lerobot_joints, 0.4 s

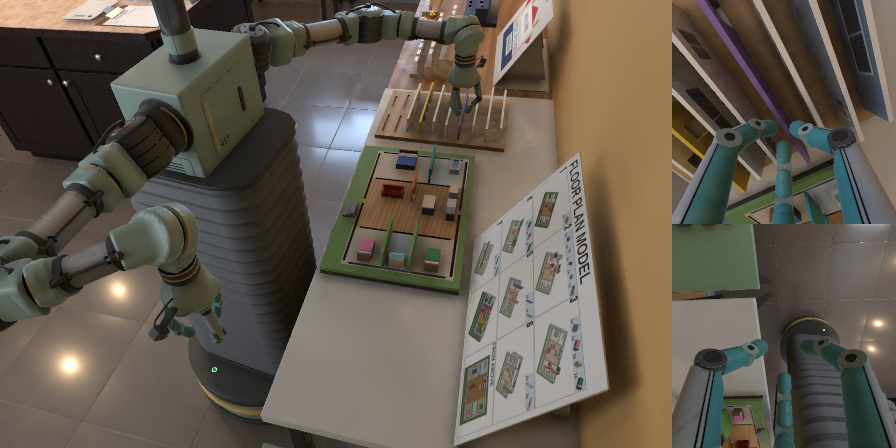R joints 116 93 -102 132 -126 126 20, 280 -431 210, 0 0 -100, -91 42 0, 44, tips 0 -30 147, 26 15 147, -26 15 147. L joints 74 61 -76 57 -127 100 -31, 520 581 83, 4 0 -100, 99 10 4, 18, tips 0 16 147, 15 -9 147, -15 -9 146. Torso joints 389. Base. Camera 726 -774 928, -32 64 -70, 92 38 -8
{"right_j1.pos": 115.5, "right_j2.pos": 93.5, "right_j3.pos": -101.9, "right_j4.pos": 132.3, "right_j5.pos": -126.2, "right_j6.pos": 126.0, "right_j7.pos": 20.1, "right_grip.pos": 31, "right_thumb_x.pos": 0.0, "right_thumb_y.pos": -30.0, "right_thumb_z.pos": 146.7, "right_index_x.pos": 25.6, "right_index_y.pos": 14.8, "right_index_z.pos": 146.9, "right_middle_x.pos": -25.7, "right_middle_y.pos": 15.0, "right_middle_z.pos": 146.8, "left_j1.pos": 73.9, "left_j2.pos": 61.4, "left_j3.pos": -75.7, "left_j4.pos": 56.6, "left_j5.pos": -127.5, "left_j6.pos": 100.5, "left_j7.pos": -31.0, "left_grip.pos": 13, "left_thumb_x.pos": 0.0, "left_thumb_y.pos": 16.3, "left_thumb_z.pos": 146.5, "left_index_x.pos": 14.9, "left_index_y.pos": -8.6, "left_index_z.pos": 146.6, "left_middle_x.pos": -15.3, "left_middle_y.pos": -8.8, "left_middle_z.pos": 146.3, "t1.pos": 388.5, "forward.pos": 0.0, "left.pos": 0.0, "turn_left.pos": 0.0}

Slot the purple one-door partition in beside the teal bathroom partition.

{"right_j1.pos": 115.5, "right_j2.pos": 93.5, "right_j3.pos": -101.9, "right_j4.pos": 132.3, "right_j5.pos": -126.2, "right_j6.pos": 126.0, "right_j7.pos": 20.1, "right_grip.pos": 31, "right_thumb_x.pos": 0.0, "right_thumb_y.pos": -30.1, "right_thumb_z.pos": 146.7, "right_index_x.pos": 25.4, "right_index_y.pos": 14.9, "right_index_z.pos": 146.9, "right_middle_x.pos": -25.6, "right_middle_y.pos": 14.8, "right_middle_z.pos": 146.7, "left_j1.pos": 71.3, "left_j2.pos": 60.7, "left_j3.pos": -75.0, "left_j4.pos": 55.7, "left_j5.pos": -126.4, "left_j6.pos": 97.6, "left_j7.pos": -30.1, "left_grip.pos": 5, "left_thumb_x.pos": 0.0, "left_thumb_y.pos": 11.4, "left_thumb_z.pos": 146.5, "left_index_x.pos": 9.7, "left_index_y.pos": -6.0, "left_index_z.pos": 146.6, "left_middle_x.pos": -9.4, "left_middle_y.pos": -5.8, "left_middle_z.pos": 146.3, "t1.pos": 388.5, "forward.pos": 0.0, "left.pos": 0.1, "turn_left.pos": 0.0}
